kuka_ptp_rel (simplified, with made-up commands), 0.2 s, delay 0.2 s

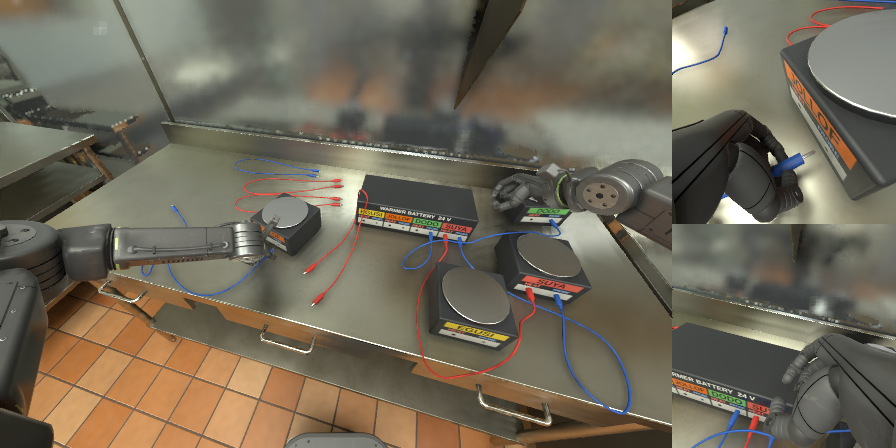R joints 92 81 -93 104 81 -40 58, 561 -357 210, 21 51 -84, 94 -34 3, 8, tips 15 24 90, 15 54 92, 6 36 62, -8 34 55, -18 33 50. L joints 84 44 -112 105 45 -67 146, 550 188 19, 21 -39 -89, -51 -83 24, 2, tips 15 -27 91, 16 -46 92, 5 -37 54, -8 -35 48, -18 -35 44. Torso joints 793. Base. Head 0 45. Camera 135 -1 566, 71 0 -71, 0 -100 0

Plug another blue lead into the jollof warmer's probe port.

R: GRIP(9.0)
L: PTP_REL {A1 0.08, A2 0.11, A3 0.02, A4 -0.03, A5 0.22, A6 0.18, A7 -0.50}
L: GRIP(0.0)
